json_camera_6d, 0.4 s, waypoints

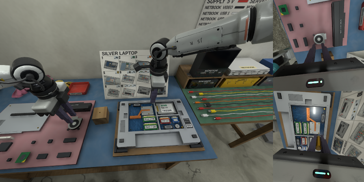R 85 39 525, 0 71 71, 4 -71 71, 17. L -307 124 467, 0 70 71, -5 -71 70, 26. Base. Head 0 45. Camera 1331, 0 -71 -71
{"right": {"position": [0.085, 0.039, 0.525], "rotation": [-0.999, -0.025, 0.026, 0.037, -0.706, 0.707], "gripper": 0.017}, "left": {"position": [-0.307, 0.124, 0.467], "rotation": [-0.998, 0.038, -0.040, -0.055, -0.708, 0.704], "gripper": 0.026}, "base": [0.000, 0.000, 0.000], "head": [-0.001, 0.785]}

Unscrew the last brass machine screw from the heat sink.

{"right": {"position": [0.085, 0.045, 0.531], "rotation": [-0.997, 0.058, -0.057, -0.081, -0.704, 0.705], "gripper": 0.000}, "left": {"position": [-0.307, 0.124, 0.467], "rotation": [-0.998, 0.038, -0.040, -0.055, -0.708, 0.704], "gripper": 0.026}, "base": [0.000, 0.000, 0.000], "head": [-0.002, 0.785]}
